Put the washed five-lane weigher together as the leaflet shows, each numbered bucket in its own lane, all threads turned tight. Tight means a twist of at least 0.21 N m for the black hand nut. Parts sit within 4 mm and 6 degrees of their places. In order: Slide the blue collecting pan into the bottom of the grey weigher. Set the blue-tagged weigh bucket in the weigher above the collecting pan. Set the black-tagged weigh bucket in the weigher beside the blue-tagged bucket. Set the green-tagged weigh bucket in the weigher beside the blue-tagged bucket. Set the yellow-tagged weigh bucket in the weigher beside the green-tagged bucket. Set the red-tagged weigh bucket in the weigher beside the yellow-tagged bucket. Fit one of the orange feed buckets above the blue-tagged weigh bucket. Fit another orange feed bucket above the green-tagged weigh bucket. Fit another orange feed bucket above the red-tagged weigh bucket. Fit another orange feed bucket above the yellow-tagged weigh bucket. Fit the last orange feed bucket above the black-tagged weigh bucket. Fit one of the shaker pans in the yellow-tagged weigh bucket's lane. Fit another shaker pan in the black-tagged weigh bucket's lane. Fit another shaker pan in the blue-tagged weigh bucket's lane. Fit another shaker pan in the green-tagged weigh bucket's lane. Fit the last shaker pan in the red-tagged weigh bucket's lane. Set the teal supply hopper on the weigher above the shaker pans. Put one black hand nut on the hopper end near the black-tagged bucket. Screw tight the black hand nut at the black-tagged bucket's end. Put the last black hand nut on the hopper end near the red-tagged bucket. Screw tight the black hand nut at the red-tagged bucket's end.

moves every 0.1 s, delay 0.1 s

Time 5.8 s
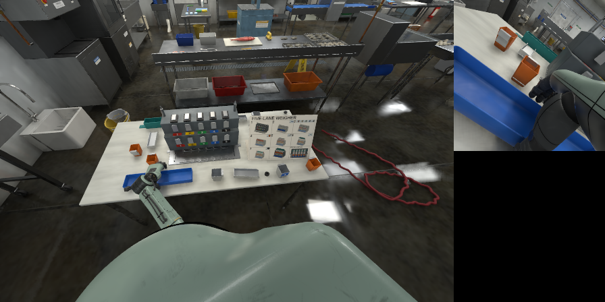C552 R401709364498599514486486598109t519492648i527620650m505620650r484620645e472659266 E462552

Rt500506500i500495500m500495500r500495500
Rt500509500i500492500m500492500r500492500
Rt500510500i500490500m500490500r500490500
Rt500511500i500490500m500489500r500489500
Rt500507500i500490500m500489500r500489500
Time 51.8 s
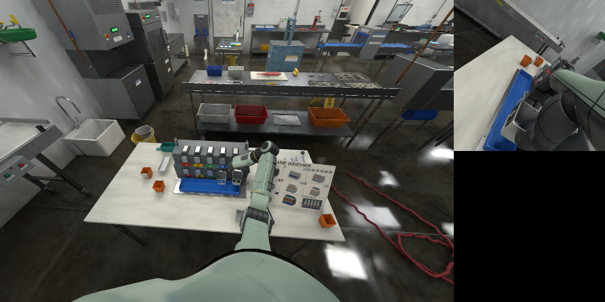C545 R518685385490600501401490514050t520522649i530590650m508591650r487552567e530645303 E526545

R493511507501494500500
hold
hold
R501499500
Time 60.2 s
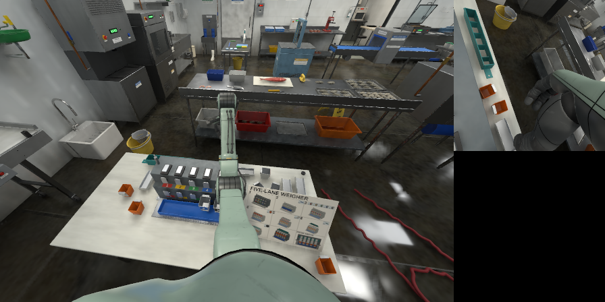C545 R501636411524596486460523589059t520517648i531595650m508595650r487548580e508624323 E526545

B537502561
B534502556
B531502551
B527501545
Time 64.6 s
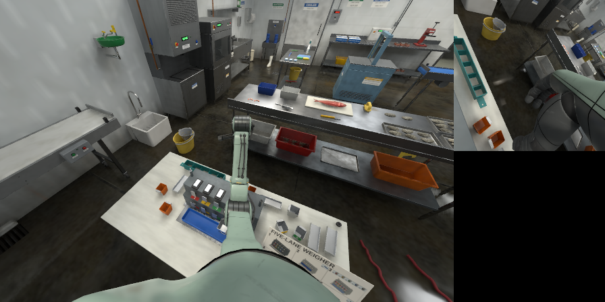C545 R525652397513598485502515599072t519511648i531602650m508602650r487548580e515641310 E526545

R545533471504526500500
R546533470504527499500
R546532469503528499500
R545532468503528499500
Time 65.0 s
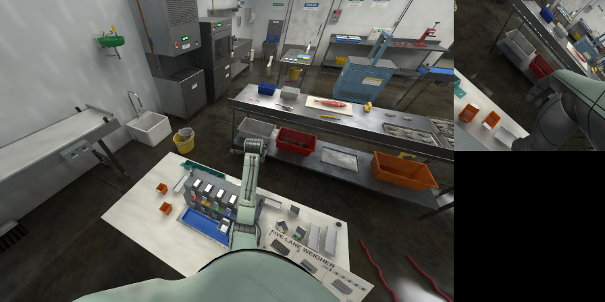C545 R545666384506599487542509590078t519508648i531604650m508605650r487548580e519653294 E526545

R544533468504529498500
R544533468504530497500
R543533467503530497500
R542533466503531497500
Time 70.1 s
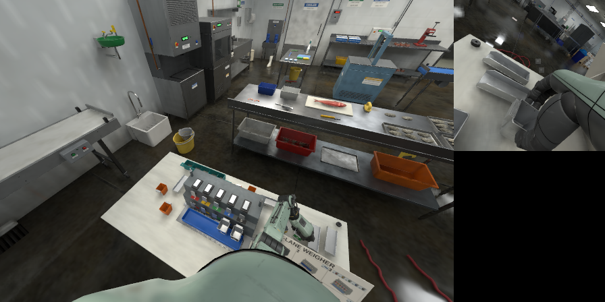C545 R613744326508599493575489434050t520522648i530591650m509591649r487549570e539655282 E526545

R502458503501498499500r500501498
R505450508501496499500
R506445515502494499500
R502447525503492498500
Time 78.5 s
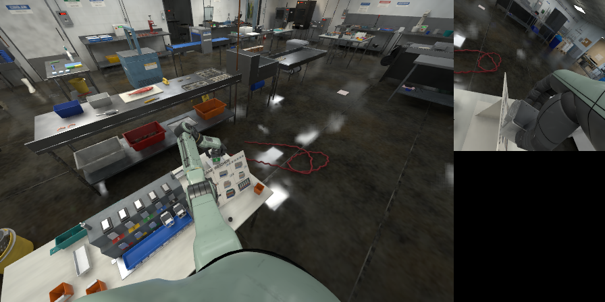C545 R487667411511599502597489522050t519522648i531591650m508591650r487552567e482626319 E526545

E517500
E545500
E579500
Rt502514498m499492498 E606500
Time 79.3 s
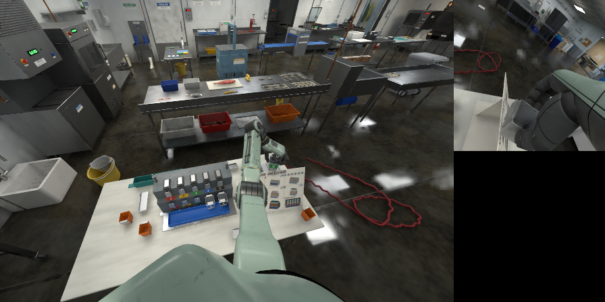C545 R584667394510599496594489468050t520522649i531591650m507591650r487552567e531626318 E557545

hold
hold
hold
hold
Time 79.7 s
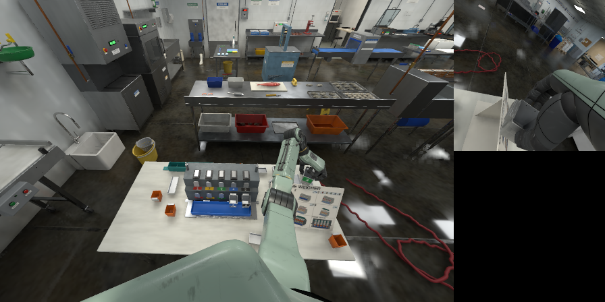C545 R616667374509599494586489450050t520522649i531591650m507591650r487552567e549626311 E569545

hold
hold
R495494497503498499500
R489490494507497497500
R482493490509496496500
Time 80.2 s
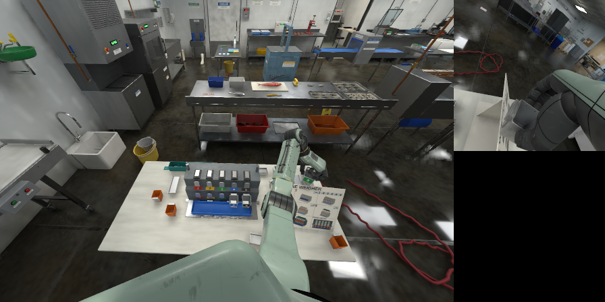C545 R615666373510599498586490451050t520522649i531591650m507591650r487552567e548628309 E569545

R477498488510496496500
R476502488511496496500t500515497i500493498m500493498
R472504488511495496500
R466506486512494496500
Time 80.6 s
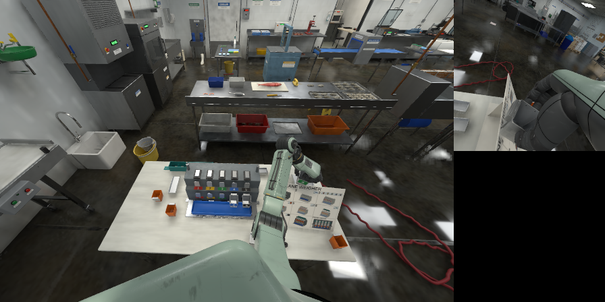C545 R605665369516598515589492455050t520522648i531590650m508591650r487552567e541643298 E569545

R461507484513494496500
R455509483513494497500
R448511482513493497500
R443512482512493497500
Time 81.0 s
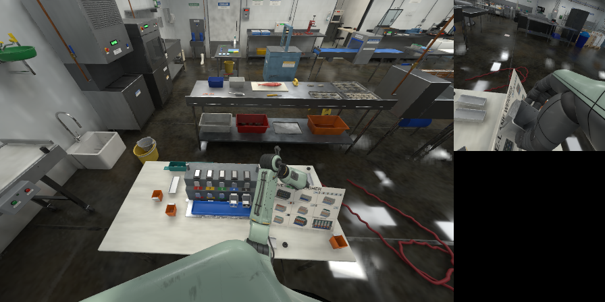C545 R587668363519591536593495463050t519521648i531590650m508591649r487552567e529657279 E569545

R441513484511493498500
R441514486509493499500
R441514487507493500500
R441514489505493500500
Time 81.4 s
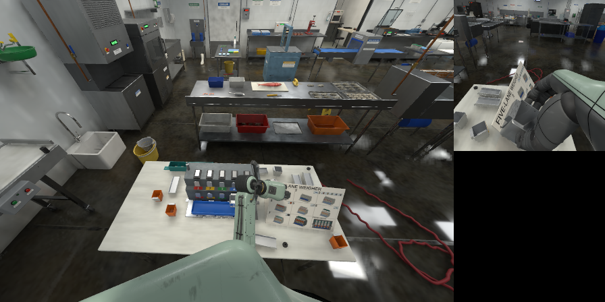C545 R561674357518584551596497472050t519521648i531590650m508591649r487552567e518665257 E569545

R441515491503494500500
R440517494500494501500
R440518497497494501500
R441519501494494501500
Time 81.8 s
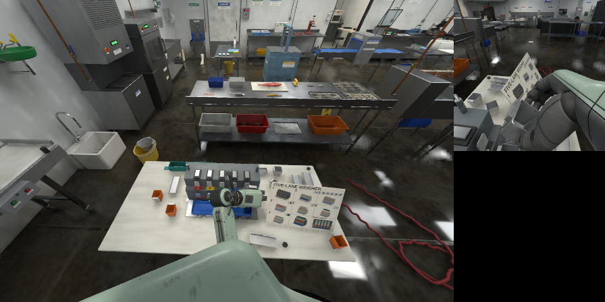C545 R534680353513582556598497481050t519521648i531590650m508591649r487552567e515667245 E569545

R442521504491494502500
R443525509487495502500
R446529514482496501500
R457529518480496500500
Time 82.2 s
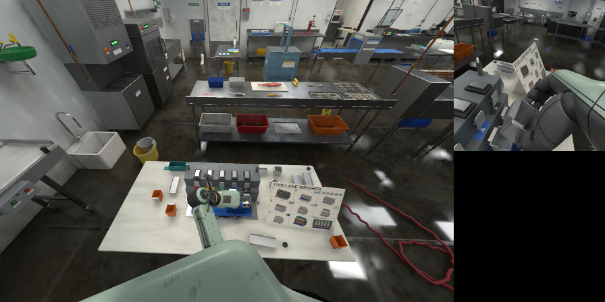C545 R506693355509591540599495489050t519521648i531590650m508591649r487552567e506665257 E569545

R472527519481497500500
R482526518483498500500
R487525516485498500500
R492525514487499500500
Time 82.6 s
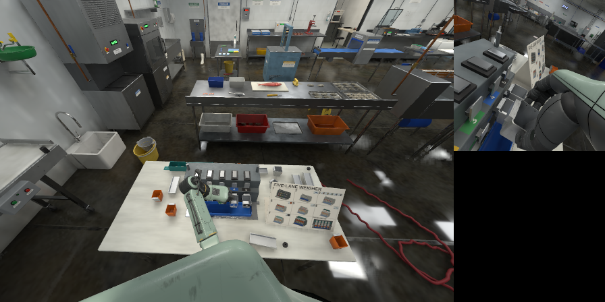C545 R497704361510598518599491494050t519521648i531590650m508591649r487552567e500660269 E569545

R496526513488499500500
R498526512490499500500t502515498i499493499
R499522508494499501500
R501516504497499501500
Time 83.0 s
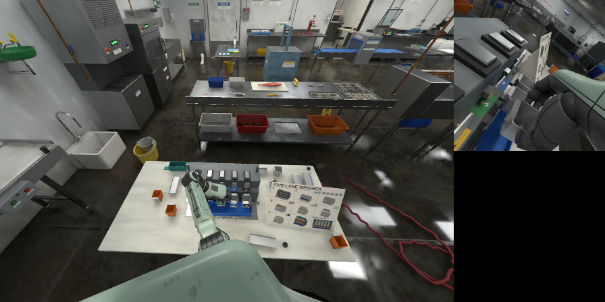C545 R496716366510599501599490496050t519521648i531590650m508591649r487552567e495653283 E569545

R501508501
hold
hold
hold
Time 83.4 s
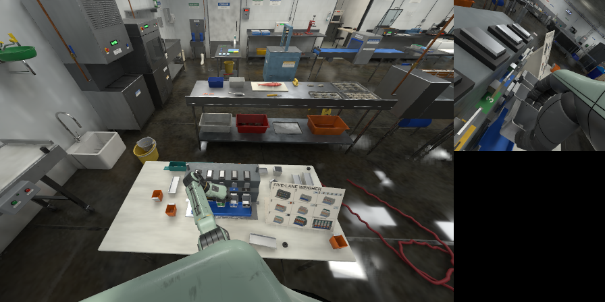C545 R496719366510600499599490497050t520521648i531590650m508590649r487552567e494651286 E569545

hold
R500500501
R500500503
R500500505
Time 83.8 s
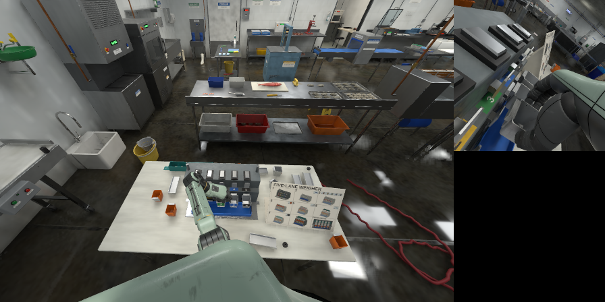C545 R496719367510600499600490497050t520521648i531590650m508590649r487552567e494651286 E569545

R500501506
R501502505
R501501505
R500501504
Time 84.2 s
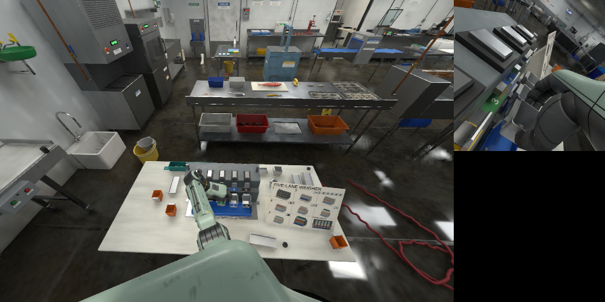C545 R496720369510600499599490497050t520521648i531590650m508590649r487552567e493649288 E569545

R500503502
R500505501
R500505500
R500505500
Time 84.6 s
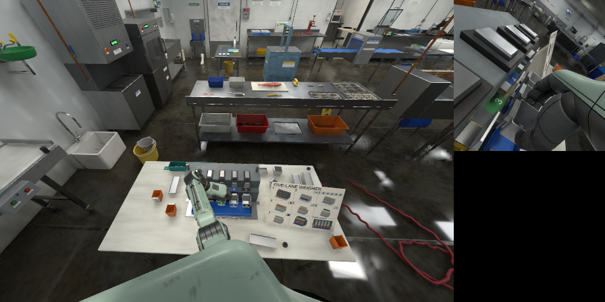C545 R496722370510600499599490497050t520521648i531590650m508590649r487552567e493648290 E569545

R500505500
R500505500
R500505500
R500505500
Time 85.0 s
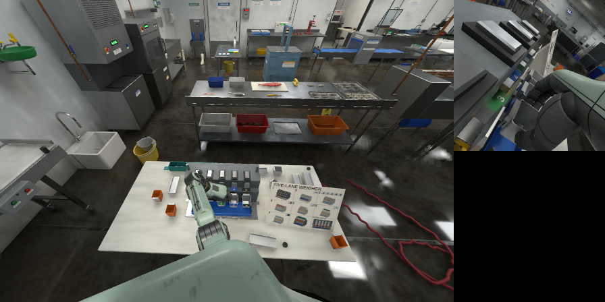C545 R496725370510600499599490497050t520521648i531590650m508590649r487552567e492647291 E569545

R500504500
hold
hold
Rt500514498i500494500
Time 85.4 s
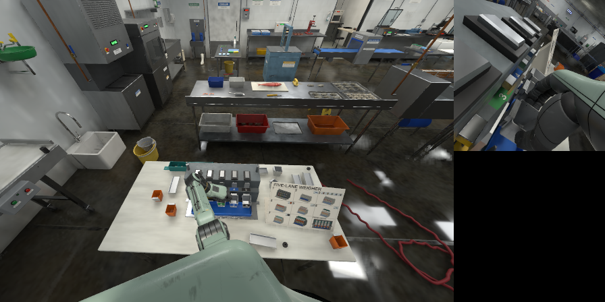C545 R496726370510600499599490497050t520521648i531590650m508590649r487552567e492647292 E569545

R500500500t500507499i500497500m500497499
Rt500499500i500500499m500499500
Ri500500499m500501500
Ri500501500
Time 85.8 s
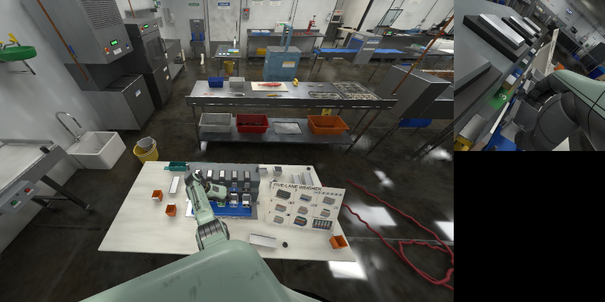C545 R496726370510600499599490497052t519520648i531591649m508591649r487552567e492647292 E569545

Rt500499500m500502500
Ri500502500m500502500
Rt500498500i500502500m500504500
hold
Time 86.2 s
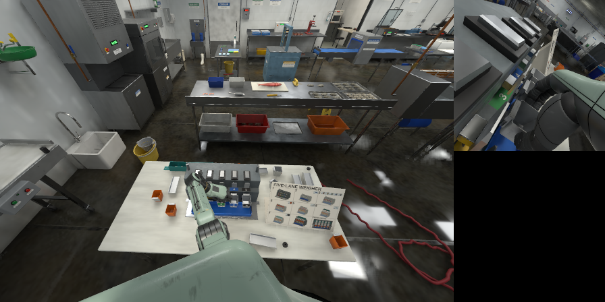C545 R496726370510600500599490497055t519519649i531593650m508592649r487552567e492647292 E569545

Rm500504500
hold
hold
R501493500
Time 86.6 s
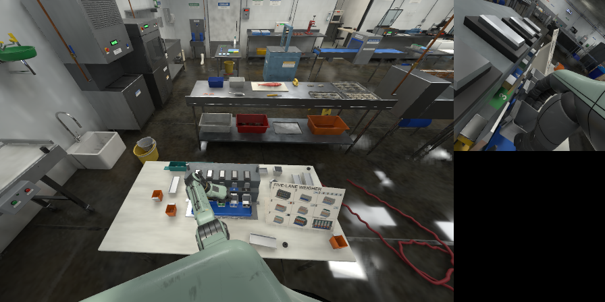C545 R496726370510600500599490497058t519517649i531594650m508594649r487552567e492647292 E569545

R502485499
R506479498500497500500m500500501r500499503
R511477495500494501500t500498500i500502500m500500501r500499506
R521482491500491502500t500495500i500506500m500503500r500499506
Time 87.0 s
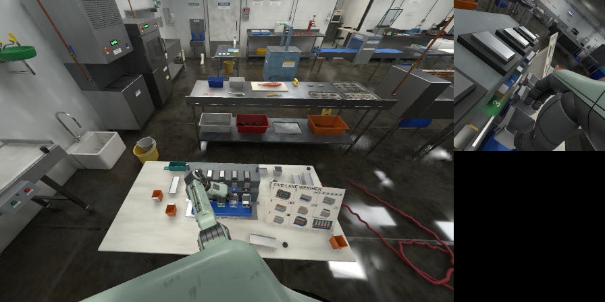C545 R497719370509600500600491500059t519517649i531594650m508596650r487551569e494649288 E569545

R529489488500489502500t500492500i500509500m500507500r500499507
R534492485500487502500t500499500i500501500m500501500r500499506
R540493483499485502500t500498500i500502500m500502500r500498505
R545495480499484502500t500496500i500503500m500504500
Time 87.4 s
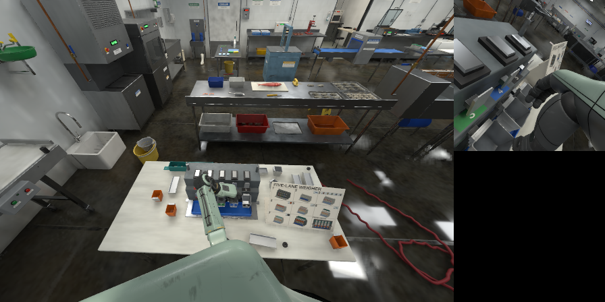C545 R510714364505600501598495518069t519512649i531600650m508600650r487550578e503659274 E569545

R548497478499484502500i500505500
R552498476499483502500r500500501
R553498475499482502500
R552499474499483502500
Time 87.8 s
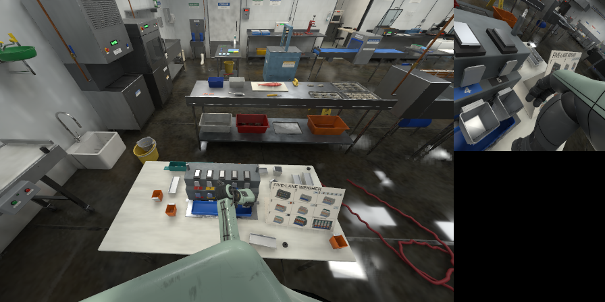C545 R532712355501600499590499543077t519508649i531604650m508605650r487548580e514666256 E569545

R550500475500484501500
R548501476500485500500
R546502477500486500500
R544503477500487500500
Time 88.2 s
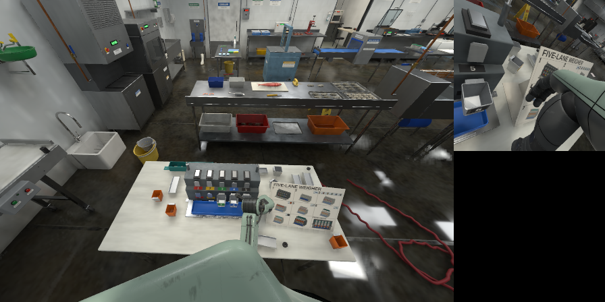C545 R554712344499600498577502564078t519508649i531604650m508605650r487549580e518668240 E569545

R543503477500488499500
R543503477500488498500
R543503477501489498500
R543504476501489499500
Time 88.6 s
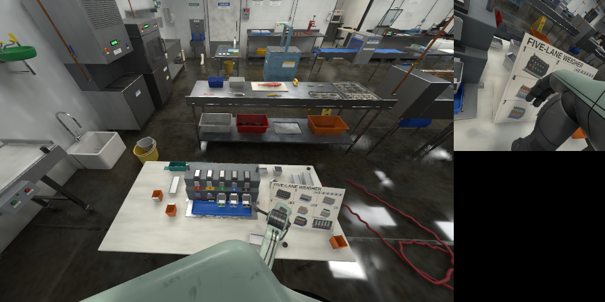C545 R573714334499600498563502578078t519508649i531604650m508605650r487549580e517668234 E569545

R543505476501489499500
R543505476502489498500
R543506475502489498500
R545507475502490498500
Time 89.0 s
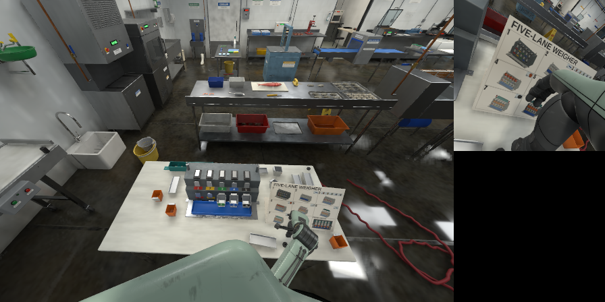C545 R592716323501600501549499587078t519508649i531604650m508605650r487549580e518668235 E569545

R547508474503489498500
R548508473503489498500
R546509475503489498500
R541509478503490498500
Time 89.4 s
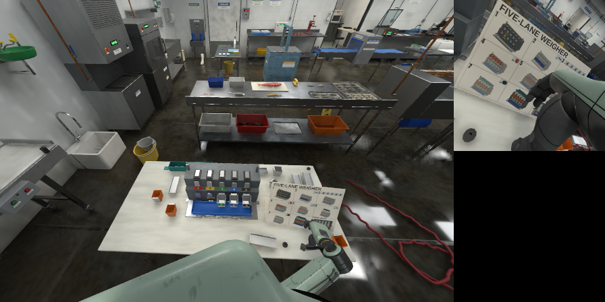C545 R613719312502600506533493594078t519508649i531604650m508605650r487549580e527667240 E569545

R530508483502492499500
R519506489502494499500
R509503495
hold
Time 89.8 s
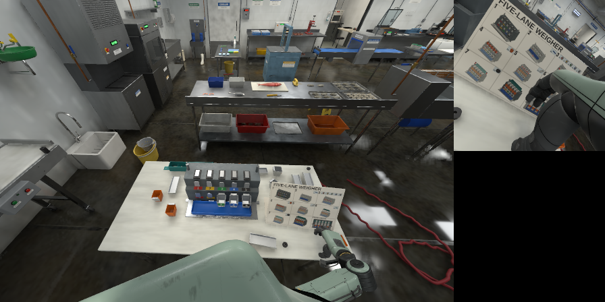C545 R624723306502599511522489597078t519508649i531604650m508605650r487549580e539665242 E569545

R500500500499500500500
hold
hold
B503500497
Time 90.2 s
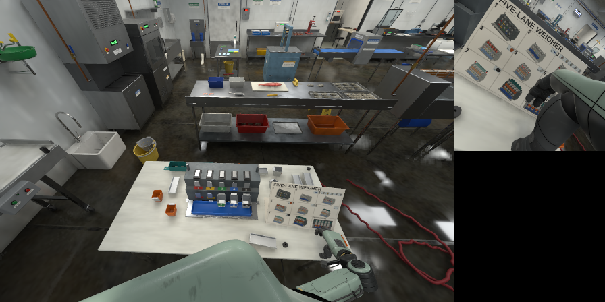C545 R625723306502599510522490597078t519508649i531604650m508605650r487549580e541665242 E569545

B510500490
B518500481
B525499473
R503501500 B531499465
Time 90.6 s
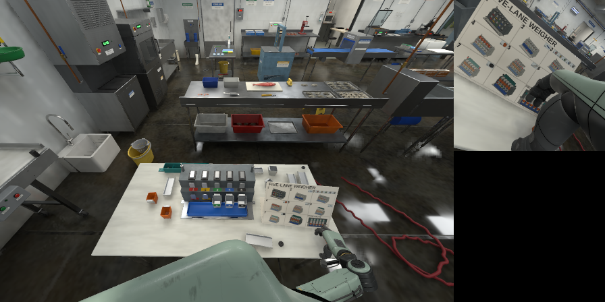C545 R625722306503599510522490597078t519508649i531604650m508605650r487549580e540665242 E570545

R502501499 B538499460
R501500499 B544498454
B549498447
B553497444
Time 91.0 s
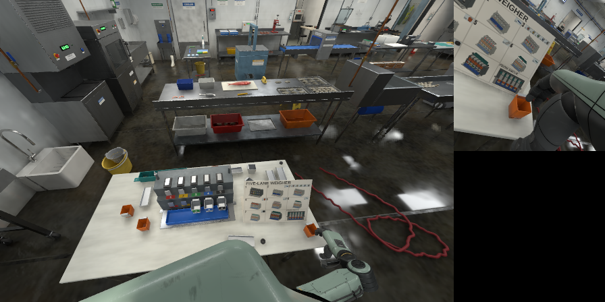C545 R625722305503599510522490597078t519508649i531604650m508605650r487549580e538665242 E569545

B557497440
R501501499 B560497438
B562496435
R501500499 B562496433
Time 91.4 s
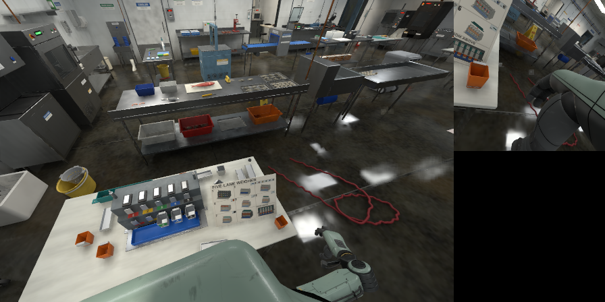C545 R625723305502599510522490597078t519508649i531604650m508605650r487549580e537665242 E569545

B562496435
B562496437
B560496438
B557497441
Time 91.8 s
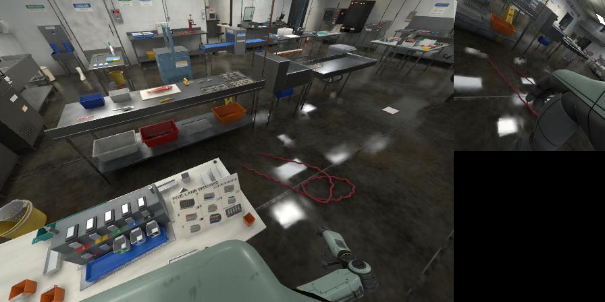C545 R625723305502599510522490597078t519508649i531604650m508605650r487549580e537665242 E569545

B553497445
B549497449
B544498454
B538498461
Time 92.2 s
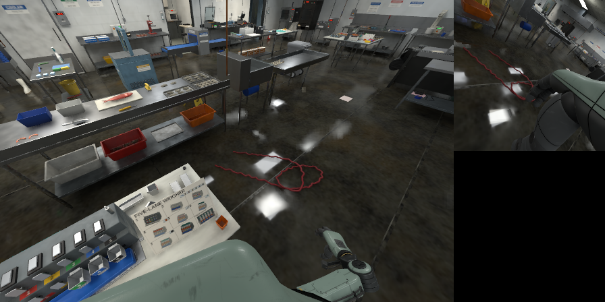C545 R625723305502599510522490597078t519508649i531604650m508605650r487549580e538665242 E569545

R498499500 B531498467
R498499500 B524499475
R498499500 B517499484
R498499501 B510499490
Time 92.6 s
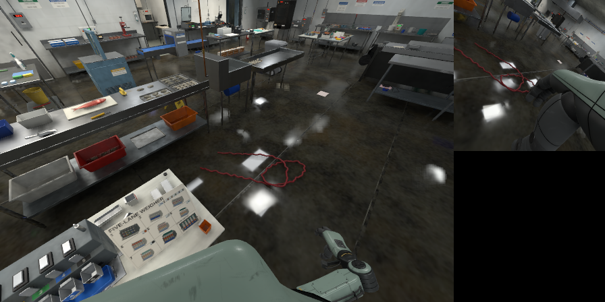C545 R625723305502599510522490597078t519508649i531604650m508605650r487549580e539665242 E569545

B504499497
B504499503
B508499508
B514499514
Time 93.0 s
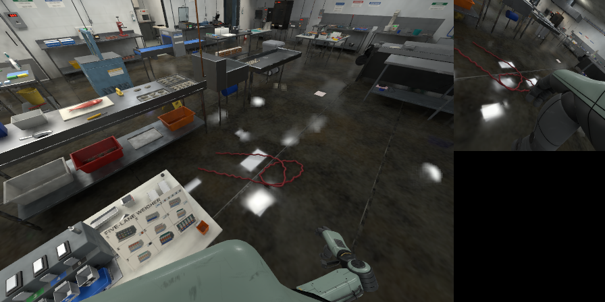C545 R625722306502599510522490597078t519508649i531604650m508605650r487549580e541665242 E569545

B520500521
R502501501 B525500528
B530500534
R499500501 B535501540
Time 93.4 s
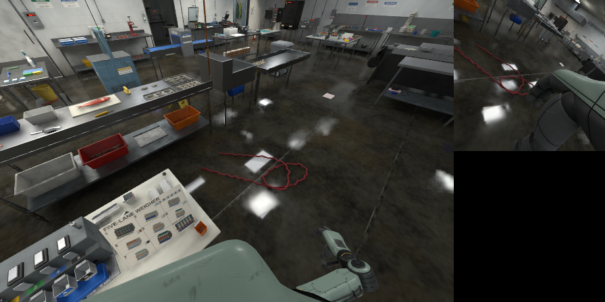C545 R625723306502599510522490597078t519508649i531604650m508605650r487549580e539665241 E569545

B539501546
B543502549
R501501501 B548502553
B552503556
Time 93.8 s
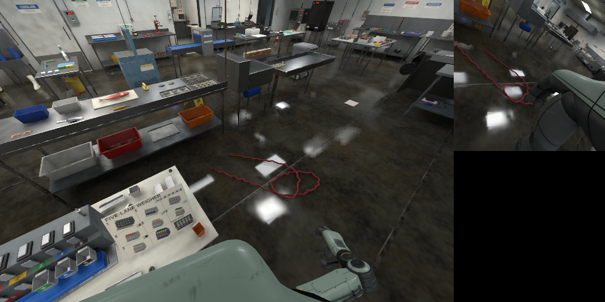C545 R625723306502599510522489597078t519508649i531604650m508605650r487549580e538665241 E569545

B554504559
R500500501 B557504562
B559504561
B562505563
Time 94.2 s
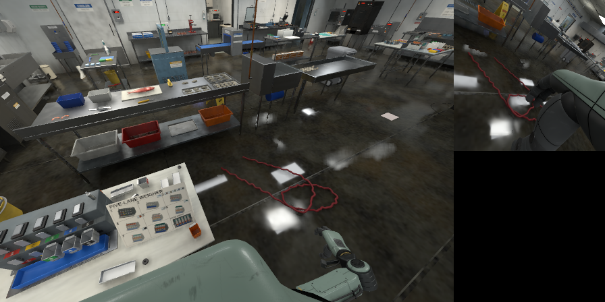C545 R625723306502599510522490597078t519508649i531604650m508605650r487549580e538665241 E569545

B563505565
B565505564
B565505564
B565505564
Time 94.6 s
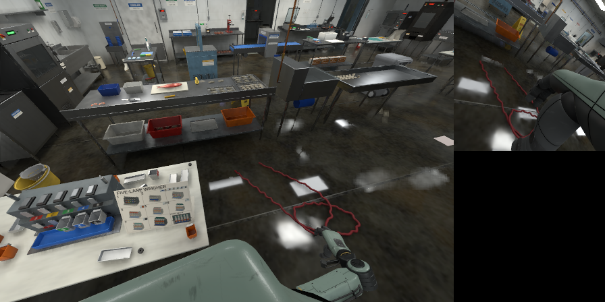C545 R625723306502599510522490597078t519508649i531604650m508605650r487549580e537665240 E569545

B565505563
B565505562
B564504561
B562504560
